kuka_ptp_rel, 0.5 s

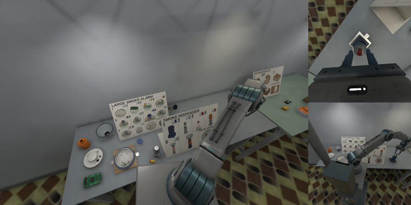R joints 46 60 -12 54 8 74 -26, 461 -517 174, -12 7 -99, 49 87 0, 41. Torso joints 592. Base. Camera 4 143 805, 70 -6 -72, -9 -100 0

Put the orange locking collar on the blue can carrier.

PTP_REL {A1 -2.39, A2 -7.58, A3 -2.66, A4 7.81, A5 1.14, A6 0.14, A7 -1.06}
